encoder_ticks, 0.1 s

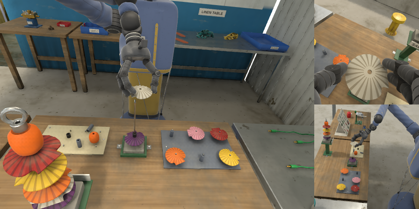R joints 124 32 -106 119 -63 -16 -120, 814 -20 312, 68 21 -70, 40 -91 11, 71, tips 0 -48 176, 15 40 177, -15 52 178. Torso joints 565. Base. Camera 1361 -15 655, -80 8 -60, 4 100 9
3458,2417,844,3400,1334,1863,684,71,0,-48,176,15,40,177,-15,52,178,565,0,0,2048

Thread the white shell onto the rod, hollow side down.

3446,2433,834,3404,1344,1846,669,56,0,-41,176,15,39,178,-15,39,177,564,0,0,2048
